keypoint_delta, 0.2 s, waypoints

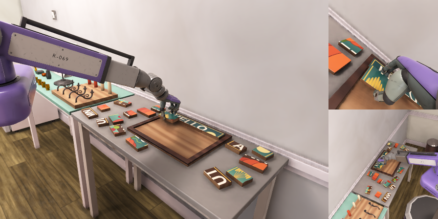R 36 484 1048, 5 100 4, 72 -6 69, 46, tips 15 15 122, 24 76 123, 7 76 123, -8 28 65, -17 31 56. Base. Camera 1258, 1 40 92, 100 -2 0

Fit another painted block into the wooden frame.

R486513489534501532512490510t501514498i499494500m500492498r500500500l500500500 B500500500
